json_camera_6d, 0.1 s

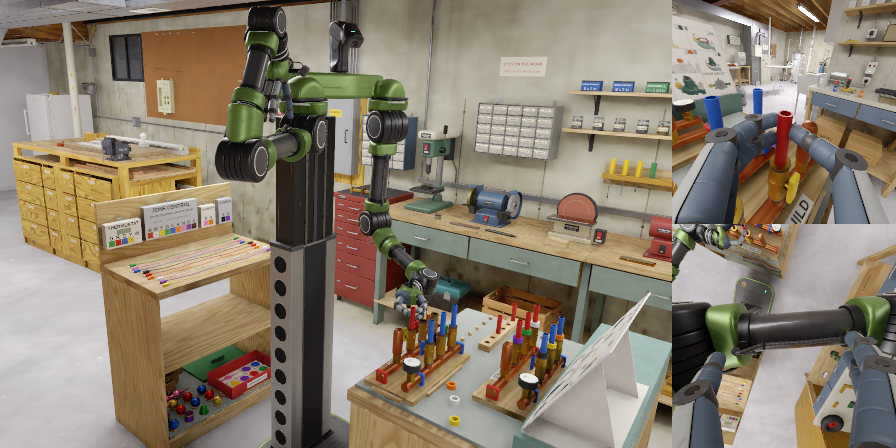R -150 -291 1365, -2 96 27, -30 25 -92, 126, tips 0 -75 146, 12 74 147, -12 74 147. L 235 273 1571, -5 34 -94, -100 -4 3, 9, tips 0 13 144, 12 -13 147, -12 -13 147. Base. Camera 1733, 3 -96 -27
{"right": {"position": [-0.150, -0.291, 1.365], "rotation": [0.954, 0.103, -0.281, -0.298, 0.252, -0.921], "gripper": 0.126, "thumb": [0.000, -0.075, 0.146], "index": [0.012, 0.074, 0.147], "middle": [-0.012, 0.074, 0.147]}, "left": {"position": [0.235, 0.273, 1.571], "rotation": [0.026, -0.940, -0.341, -0.999, -0.040, 0.034], "gripper": 0.009, "thumb": [0.000, 0.013, 0.144], "index": [0.012, -0.013, 0.147], "middle": [-0.012, -0.013, 0.147]}, "base": [0.000, 0.000, 0.000]}

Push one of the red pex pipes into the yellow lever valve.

{"right": {"position": [-0.150, -0.290, 1.365], "rotation": [0.954, 0.102, -0.281, -0.298, 0.252, -0.921], "gripper": 0.126, "thumb": [0.000, -0.075, 0.146], "index": [0.012, 0.074, 0.147], "middle": [-0.012, 0.074, 0.147]}, "left": {"position": [0.235, 0.272, 1.572], "rotation": [0.025, -0.941, -0.337, -0.999, -0.039, 0.035], "gripper": 0.000, "thumb": [0.000, 0.009, 0.142], "index": [0.012, -0.009, 0.145], "middle": [-0.012, -0.009, 0.145]}, "base": [0.000, 0.000, 0.000]}
